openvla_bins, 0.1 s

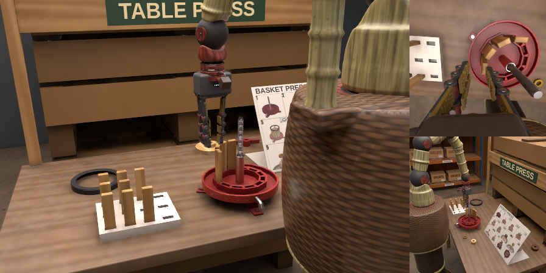R 23 2 1035, 2 94 33, 91 -15 39, 30. Base. Camera 526, -2 -95 -32

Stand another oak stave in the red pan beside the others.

112 127 124 127 101 118 59 128 128 128
